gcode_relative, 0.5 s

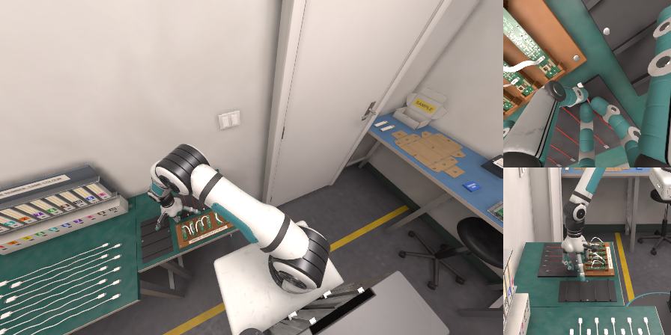R 537 358 833, 2 0 -100, 100 1 2, 8, tips 0 -12 144, 106 -35 135, 8 10 145, -7 9 145, -106 -35 134. Base. Camera 13 159 1731, 58 -26 -77, -40 -92 0

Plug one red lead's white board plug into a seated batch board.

G91 G1 X0.8 Y0.1 Z5.5 A0.0 B0.0 C0.0 S6.7
M100 (index) -4.6 1.8 3.3
M100 (little) 6.0 1.6 4.8
